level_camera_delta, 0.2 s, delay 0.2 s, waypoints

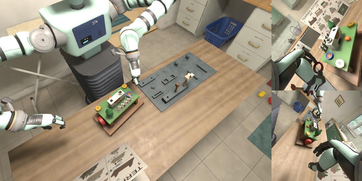R -311 510 172, 0 100 0, 98 0 20, 29, tips 12 18 104, 20 60 105, 5 60 105. L -12 545 406, 1 100 0, -33 0 95, 16, tips 14 -19 91, 14 -57 92, 5 -38 53. Base. Camera 699, -1 84 54, 100 1 0

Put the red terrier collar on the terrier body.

R501500501500501500500t500500500i500500500m500500500 L442474439499500500486t500496498i501506498m500500500 B500500500
